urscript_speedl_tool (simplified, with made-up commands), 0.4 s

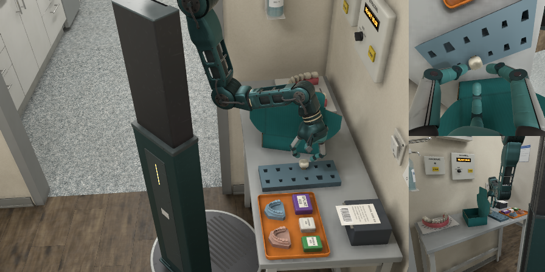R 276 1040 1141, -9 98 15, -66 -17 73, 40, tips 0 -28 152, 25 14 153, -25 14 153. Base. Camera 1135, -5 63 77, 100 7 0

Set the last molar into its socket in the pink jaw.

speedl(in_tool([0.002, 0.000, 0.039, 0.00, 0.00, 0.00]), a=5)
rq_move(185)
set_thumb([0.000, 0.000, 0.000])
set_index([0.000, 0.000, 0.000])
set_middle([0.000, 0.000, 0.000])
set_base([0.000, 0.000, 0.000])
